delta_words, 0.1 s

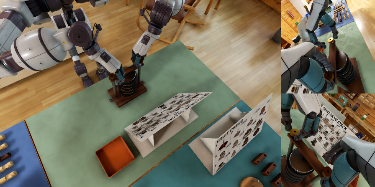R -102 681 449, 0 100 0, 84 0 -54, 48, tips 21 23 153, 34 92 155, 9 92 154. L 30 679 549, -1 100 0, 56 0 83, 23, tips 22 -34 153, 34 -76 155, 9 -79 154. Base. Camera 937, 4 89 46, 100 -5 0

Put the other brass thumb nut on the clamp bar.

R right 0t500500500i500500500m500500500 L down 1 ccw 13 open 2t500501500i500499500m500498500
